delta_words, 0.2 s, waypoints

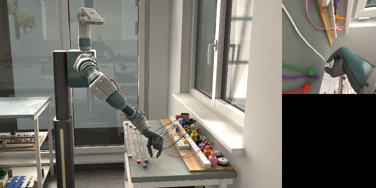R 71 585 1352, -10 69 -71, 99 -3 -16, 4, tips 14 33 124, 17 60 125, 6 45 64, -10 41 57, -21 41 52. Base. Camera 1434, 0 20 98, 100 -1 0

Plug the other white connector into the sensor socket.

R left 2 up 39 away 29 tipaway 1 ccw 1 close 4t502510497i500490496m500500498r499500499l500500500
